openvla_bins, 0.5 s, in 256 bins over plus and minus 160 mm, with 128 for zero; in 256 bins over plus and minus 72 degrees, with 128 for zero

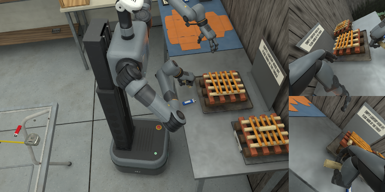R 263 -71 1612, 10 62 78, 98 -18 2, 9, tips 17 28 107, 25 63 109, 6 45 65, -13 41 59. L 386 -312 1627, 8 63 77, -67 -54 51, 96, tips 17 13 122, 29 -106 123, 6 -107 124, -13 -40 66. Base. Camera 2100, -9 -63 -77

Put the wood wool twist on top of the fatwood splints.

162 120 84 123 95 88 14 128 128 128 128 128 128 128 127 129 128 128 129 128 128 128 128 128 128 255 128 128 128 128 128 128 128 128 128 128 128 128 128 128 128
